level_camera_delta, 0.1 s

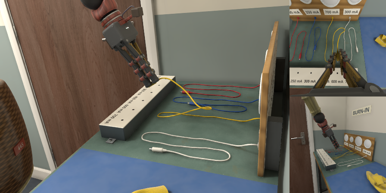R -13 254 741, 46 86 -21, -39 -1 -92, 11. Base. Camera 411, -5 39 92, 99 12 0

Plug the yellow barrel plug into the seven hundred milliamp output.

R481497497494502485490 B500500500
